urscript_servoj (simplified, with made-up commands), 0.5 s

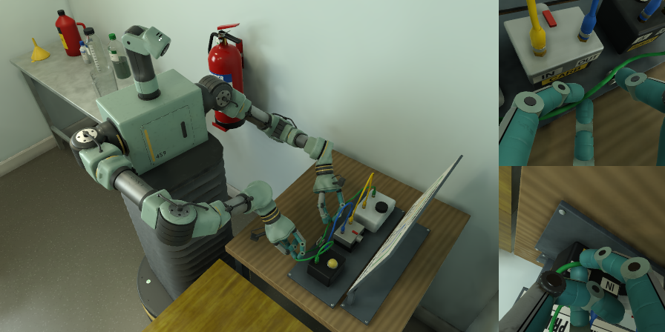R joints 84 -5 -110 90 -161 85 161, 543 141 856, 60 14 -79, -25 97 -2, 14, tips 0 28 103, 9 1 145, -8 1 144. L joints 4 43 3 112 84 -76 141, 510 334 855, 65 -40 -64, 6 -82 57, 25, tips 0 45 147, 8 -2 145, -8 -2 145. Torso joints 358. Base. Camera 1003 -361 1890, -58 43 -69, 63 78 -4
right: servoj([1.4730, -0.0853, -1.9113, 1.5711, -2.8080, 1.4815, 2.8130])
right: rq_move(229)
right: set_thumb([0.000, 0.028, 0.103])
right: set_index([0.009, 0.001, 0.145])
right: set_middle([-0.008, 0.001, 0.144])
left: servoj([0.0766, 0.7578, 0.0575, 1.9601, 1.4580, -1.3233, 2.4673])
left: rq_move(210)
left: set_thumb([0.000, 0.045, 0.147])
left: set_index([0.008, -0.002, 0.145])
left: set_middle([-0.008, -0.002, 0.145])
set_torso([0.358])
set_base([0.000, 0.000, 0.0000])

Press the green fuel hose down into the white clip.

right: servoj([1.4565, -0.0780, -1.9017, 1.5442, -2.8034, 1.4645, 2.8111])
right: rq_move(255)
right: set_index([0.001, 0.000, 0.141])
right: set_middle([-0.001, 0.000, 0.141])
left: servoj([0.0899, 0.7383, 0.0458, 1.9439, 1.4238, -1.3180, 2.4771])
left: rq_move(237)
left: set_index([0.001, -0.001, 0.142])
left: set_middle([-0.002, -0.001, 0.142])
set_base([0.000, 0.000, 0.0004])
